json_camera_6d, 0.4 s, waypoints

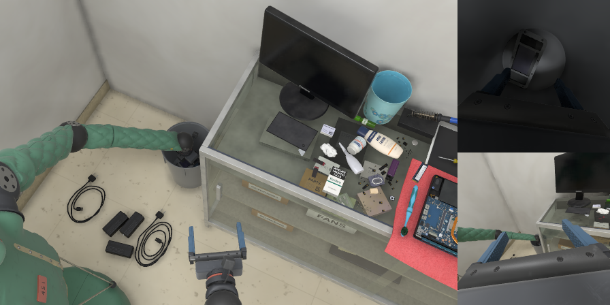R -34 197 1221, -10 -78 62, 99 -8 7, 110. L -191 40 2291, 3 41 91, 73 61 -30, 90. Camera 2156, 2 -47 -88
{"right": {"position": [-0.034, 0.197, 1.221], "rotation": [0.008, -0.626, -0.780, 0.995, -0.076, 0.071], "gripper": 0.110}, "left": {"position": [-0.191, 0.040, 2.291], "rotation": [0.683, -0.674, 0.282, 0.730, 0.612, -0.305], "gripper": 0.090}}

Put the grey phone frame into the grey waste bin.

{"right": {"position": [-0.034, 0.197, 1.221], "rotation": [0.008, -0.626, -0.780, 0.995, -0.075, 0.070], "gripper": 0.110}, "left": {"position": [-0.188, -0.028, 2.164], "rotation": [0.682, -0.674, 0.282, 0.730, 0.611, -0.306], "gripper": 0.090}}
